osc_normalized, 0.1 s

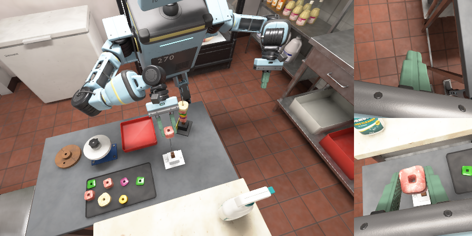R 559 -191 277, 70 -6 -71, -9 -100 0, 35. L 465 317 230, 46 -21 -86, -43 -90 -1, 0. Base. Camera 887 -255 824, -56 17 -81, 36 93 -5

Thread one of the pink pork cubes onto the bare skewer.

[0.000, 0.000, -0.055, 0.000, 0.000, 0.000, 0.41, 0.000, 0.000, 0.000, 0.000, 0.000, 0.000, 0.99, 0.000, 0.000, 0.000]
